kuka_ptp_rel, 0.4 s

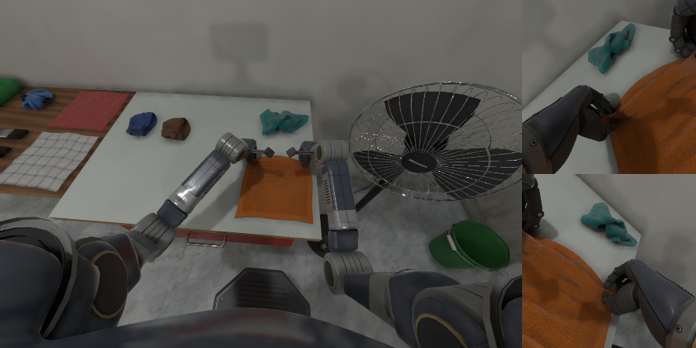R joints -10 22 2 84 1 -68 3, 568 -119 815, 1 5 -100, 99 10 1, 7, tips 17 40 120, 21 60 123, 4 64 123, -13 62 122, -28 64 109. L joints 25 32 -57 84 10 -67 32, 560 83 816, 1 -5 -100, -100 8 -2, 9, tips 16 -39 122, 21 -63 125, 4 -63 124, -12 -61 121, -28 -63 109. Torso joints 583. Base. Head 5 57. Camera 103 6 1431, 54 5 -84, 9 -100 0

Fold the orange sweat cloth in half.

R: PTP_REL {A1 -0.06, A2 -0.96, A3 -0.02, A4 1.07, A5 0.00, A6 -0.12, A7 0.08}
R: GRIP(0.0)
R: SET_thumb({thumb_x 0.2, thumb_y 1.2, thumb_z -0.1})
R: SET_index({index_x -0.4, index_y -2.3, index_z 0.1})
R: SET_middle({middle_x 0.0, middle_y -2.8, middle_z 0.2})
R: SET_ring({ring_x 0.0, ring_y -2.3, ring_z 0.0})
R: SET_little({little_x 0.4, little_y -2.1, little_z 0.0})
L: PTP_REL {A1 0.64, A2 -1.01, A3 -0.27, A4 1.26, A5 -0.64, A6 -0.47, A7 -0.15}
L: GRIP(0.0)
L: SET_thumb({thumb_x 0.2, thumb_y -2.6, thumb_z -0.5})
L: SET_index({index_x 0.3, index_y 1.0, index_z -0.3})
L: SET_middle({middle_x 0.0, middle_y 2.6, middle_z 0.2})
L: SET_ring({ring_x 0.0, ring_y 1.0, ring_z 0.0})
L: SET_little({little_x -0.1, little_y 1.1, little_z 0.0})
